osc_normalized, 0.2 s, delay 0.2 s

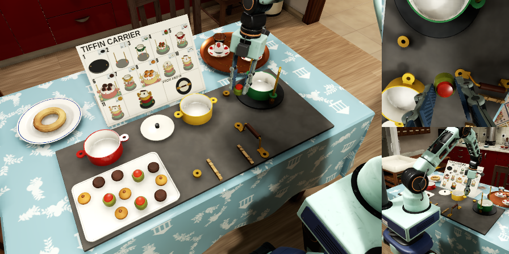R 555 16 156, -9 15 -98, -85 -53 0, 36. Base. Camera -50 495 829, 58 -28 -76, -46 -89 -2

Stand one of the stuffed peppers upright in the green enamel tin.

[0.069, -0.282, -0.006, -0.005, -0.006, 0.148, 0.53, 0.000, 0.000, 0.000]
